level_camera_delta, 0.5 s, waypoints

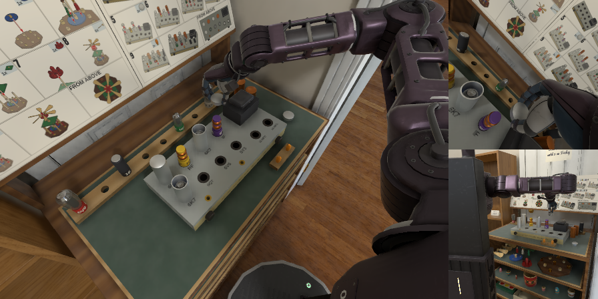R -23 436 467, 0 100 1, -82 0 58, 29, tips 12 18 104, 20 59 105, 5 60 105, -8 35 47, -18 35 43. Base. Camera 614, -1 83 56, 100 1 0

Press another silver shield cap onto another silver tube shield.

R453511424499481500485t503532488i498484495m500484494r500500500l501499501 B500500500
